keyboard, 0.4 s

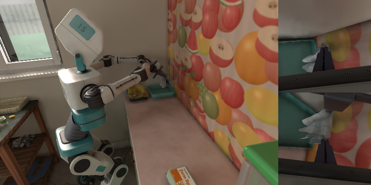R 193 500 1371, 62 59 52, 63 -77 11, 2. L 171 500 1495, 68 62 38, 64 -76 11, 2. Base. Camera 701, -3 43 90, 100 8 0

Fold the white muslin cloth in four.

R> z2 L> d1 r1 x2
